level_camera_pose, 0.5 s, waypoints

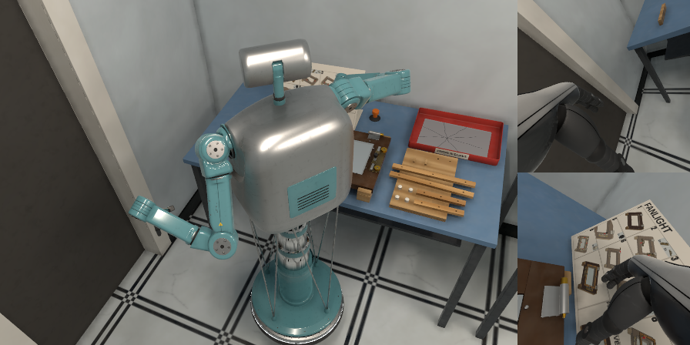R 194 1262 1618, 0 100 0, -45 0 89, 85, tips 15 -3 125, 22 98 126, 6 95 127. L -501 1205 951, 0 100 0, 45 0 -89, 96, tips 15 12 123, 21 -106 124, 4 -106 125. Base. Camera 1401, -7 72 69, 100 9 0
R548815654500600500455500589085t500500500i500500500m500500500 L375801488500600500545500411096t500500500i500500500m500500500 B500500500

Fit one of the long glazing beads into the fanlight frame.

R548815654500600500455500589096t500491498i499508497m498510498
